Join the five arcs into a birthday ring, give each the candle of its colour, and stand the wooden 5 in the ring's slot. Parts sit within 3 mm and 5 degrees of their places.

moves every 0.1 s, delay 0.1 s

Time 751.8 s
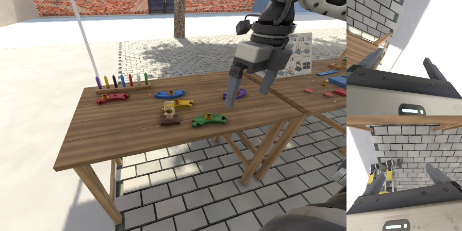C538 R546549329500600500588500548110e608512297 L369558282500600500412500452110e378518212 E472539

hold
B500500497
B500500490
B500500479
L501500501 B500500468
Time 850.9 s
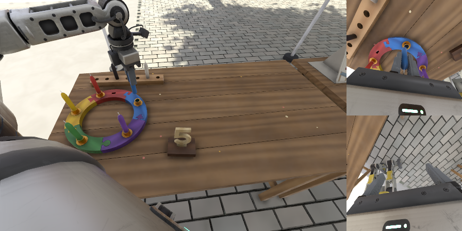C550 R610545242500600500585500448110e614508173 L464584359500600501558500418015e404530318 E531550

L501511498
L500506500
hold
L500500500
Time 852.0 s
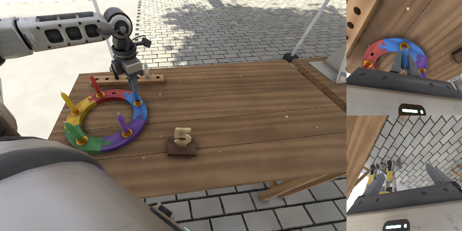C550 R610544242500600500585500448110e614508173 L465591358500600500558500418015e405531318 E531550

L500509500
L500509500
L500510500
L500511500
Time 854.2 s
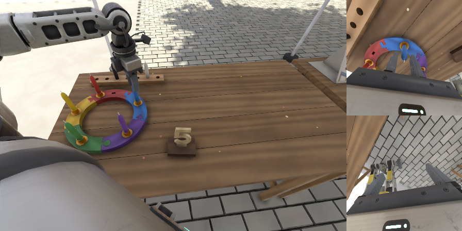C550 R610544242500600500585500448110e614508173 L465584358500600500558500419031e404529317 E531550

L509477490500504500500
L518483480500508500500
L529488468499512500500
L537491459500516500500
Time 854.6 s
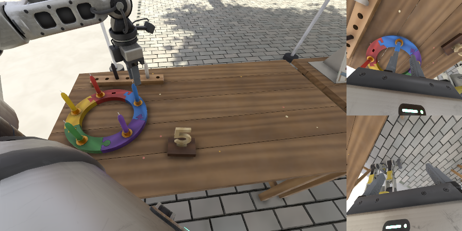C550 R610544242500600500585500448110e614508173 L470576352500600500552500414031e405528318 E531550

L541495454500518500500
L542497452500518500500
L542500452499518500500e535497522
L542501452499518500500e541497523
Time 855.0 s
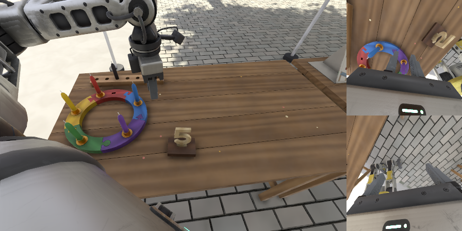C550 R610544242500600500585500448110e614508173 L488574332500600501527501404031e414528325 E531550

L540504455499517500500e545499521
L536506459500516500500e546501516
L528510469500512500500
L519513479499508500500
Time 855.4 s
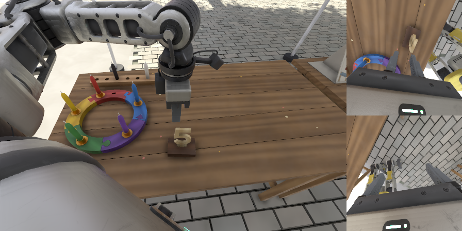C550 R610545242500600500585500448110e614508173 L504576314500600501503501400031e433527334 E531550

L510514489499504499500
L503513496
hold
hold
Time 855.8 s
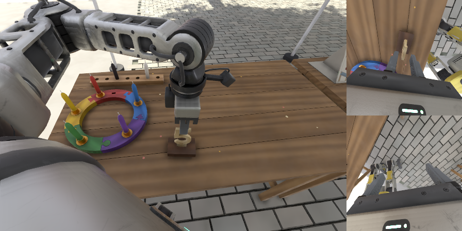C550 R610544242500600500585500448110e614508173 L508582309500600500498500400031e440530335 E531550

L500500500
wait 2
L500507501
L500514500
L500522500
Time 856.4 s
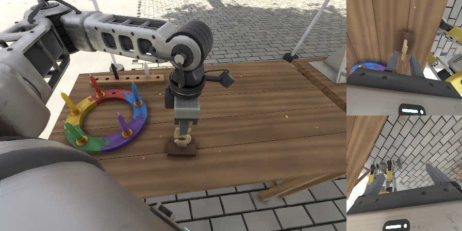C550 R610545242500600500585500448110e614508173 L508583309500600500498500400031e440531335 E531550

L500525500
L500521500
L500514500
L500507500
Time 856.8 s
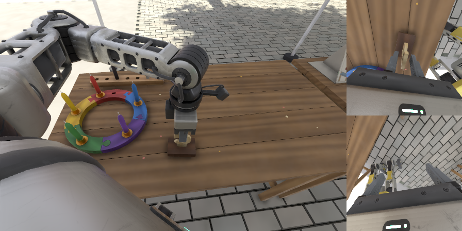C550 R610545242500600500585500448110e614508173 L507593309500600500498500400031e440536335 E531550

hold
hold
L500499500500500500468
hold
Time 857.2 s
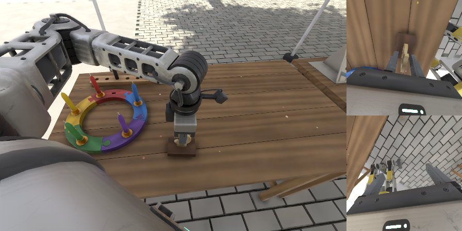C550 R610545242500600500585500448110e614508173 L507594309500600500498500400031e440537335 E531550

L500500500
hold
hold
hold
L500494500
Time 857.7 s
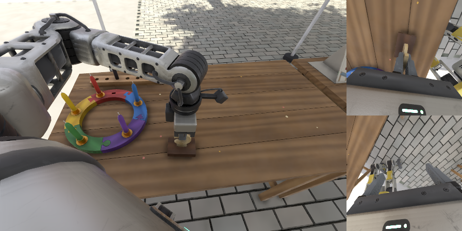C550 R610545242500600500585500448110e614508173 L507594309500600500498500400007e440537335 E531550

L500488500
L499481501
L497477503
L488476511500499500500
